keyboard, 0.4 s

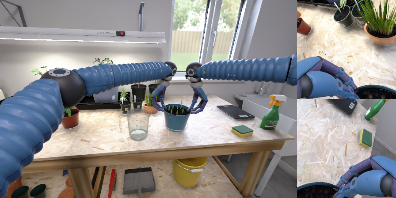R 254 320 668, -37 93 5, 92 37 -12, 2, tips 15 31 145, 23 48 143, 6 49 143, -10 44 138. L 96 320 693, 36 93 -5, 92 -37 -12, 2, tips 14 -30 145, 23 -47 143, 6 -48 143, -11 -44 138. Camera 444, 1 35 93, 100 -2 0

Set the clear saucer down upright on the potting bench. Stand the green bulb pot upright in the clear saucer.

R> z44 thumb -2 -51 3 index 4 39 8 middle 1 35 4 ring -1 32 2 L> z47 thumb -2 50 2 index 5 -45 8 middle 1 -40 6 ring 0 -34 3
